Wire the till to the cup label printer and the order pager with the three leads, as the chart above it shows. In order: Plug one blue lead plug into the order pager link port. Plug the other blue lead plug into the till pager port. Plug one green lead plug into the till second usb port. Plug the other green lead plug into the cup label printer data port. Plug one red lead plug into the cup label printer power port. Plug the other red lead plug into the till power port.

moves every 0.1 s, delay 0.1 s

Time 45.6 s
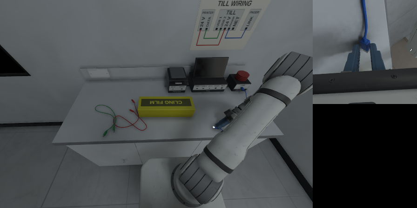C550 R600667340436573477479454414018e596550316 E499550

R500502497507500498500
R500502498512500497500
R500502499514500496500
R500502500514500496500
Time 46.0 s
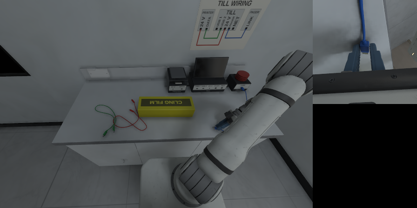C550 R600668338438577484478463410018e595547313 E499550

R500501500509500498500
hold
hold
R500500500500500500497
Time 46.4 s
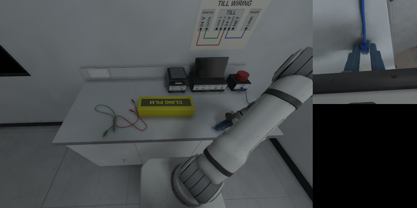C550 R599669338441580494477477406018e594544309 E499550

hold
hold
hold
R499500500501500499500
R499502500506500498500
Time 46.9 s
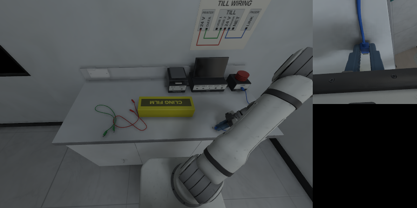C550 R600669338441580494477477406016e594544309 E499550

R500503499512500497500
R500503499515500497500
R500503499514500496500
R500503499508500497500
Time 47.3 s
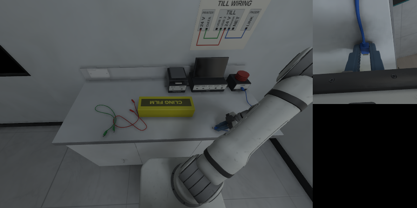C550 R599669338443582505477489403016e594542305 E499550

hold
R500502500500500500500
R500502500500500500492
R500502500500500500492
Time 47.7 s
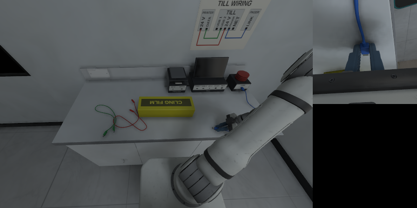C550 R599670338445583513476500403016e594540303 E499550

R500502500500500499492
hold
hold
hold
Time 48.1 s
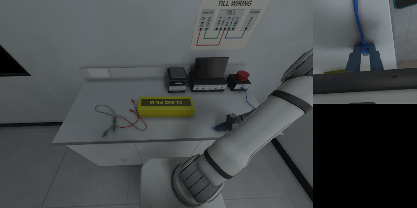C550 R599670338445583513476500403015e593540303 E499550

R501490502500502500500
R501477504500504500500
R503468511500509500500
R505467519500515501500
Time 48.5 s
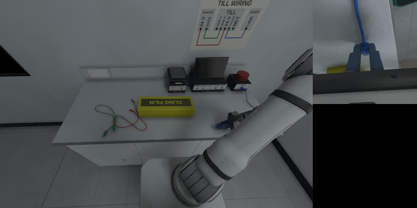C550 R600663339446583516472500404015e591537301 E499550

R509474527500518501500
R510482532500518500500
R511489535500518500500
R512494536501518500500
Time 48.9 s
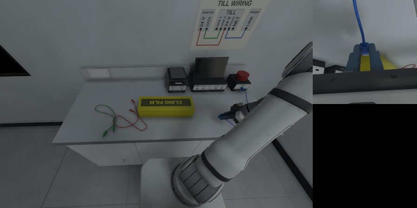C550 R603653351452583529448500414015e584533299 E499550

R513498536501519500500
R513500536500519500500
R512500536500518500500
R512500537500518500500
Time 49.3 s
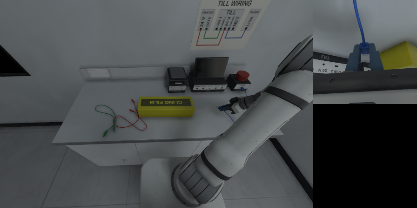C550 R609652367461583541427499432015e584534302 E499550

R513500536501519500500
R513500536501519499500
R513501535500518499500
R513501535500518500500
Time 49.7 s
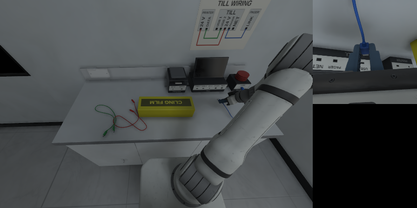C550 R614652383474583550411500455015e583536308 E499550

R512503535501518500500
R511505535500518499500
R510508535500519499500
R509512534500518500500
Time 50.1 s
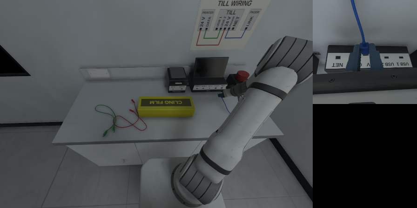C550 R619654398489583555402500480015e582540314 E499550

R506514528501512500500
R503513520501506499500
R501508510500503500500
R500502503500501500500
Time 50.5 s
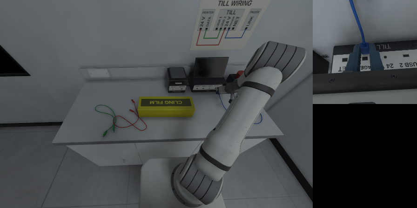C550 R621660409498582556400500496015e582546322 E499550

hold
hold
hold
R501500502
R502499504501500500500
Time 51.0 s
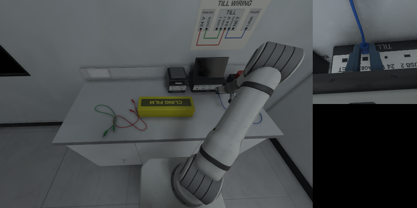C550 R621660409498583556400500497015e582546323 E499550

R501499506
R501499506501500500500
R500499506
R500500505
